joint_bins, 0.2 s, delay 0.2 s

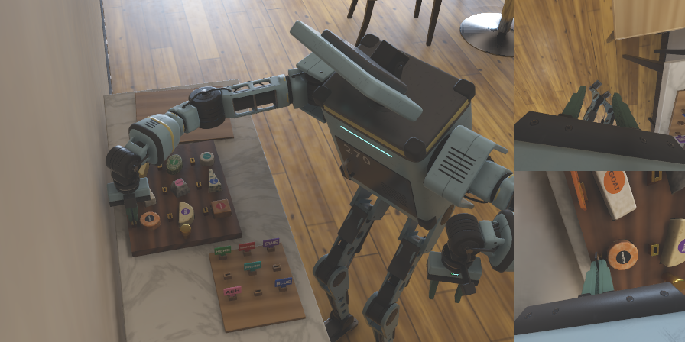R joints 106 38 -78 48 -99 90 130, 643 -414 62, -1 0 -100, -86 51 0, 3. L joints -27 92 67 132 101 -101 -98, 328 392 182, 0 0 -100, 59 -80 0, 48. Torso joints 428. Base. Camera 1306 750 1441, -52 -52 -68, -72 70 1

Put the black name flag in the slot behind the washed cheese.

128 128 128 128 128 128 128 37 128 128 128 128 128 128 128 111 128 128 128 128
